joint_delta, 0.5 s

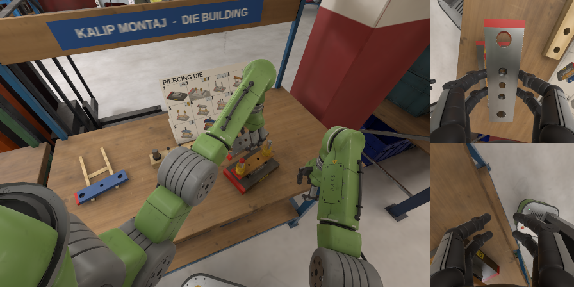R joints 3 -17 86 40 126 140 -73, 503 -222 77, 0 0 -100, -96 -27 0, 38, tips 18 -26 146, 18 27 146, -18 27 147, -18 -27 147. L joints -19 23 78 10 58 -146 -51, 574 25 190, -1 1 -100, 62 78 0, 45, tips 18 31 146, 18 -30 146, -18 -31 146, -18 31 146. Torso joints 727. Base. Camera 111 19 709, 62 16 -77, 25 -97 0

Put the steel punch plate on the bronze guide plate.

R500497502502500500500499t500500500i500500500m500500500r500500500 L457555408514457558499485t500473491i500539484m500538485r500461484 B500500500
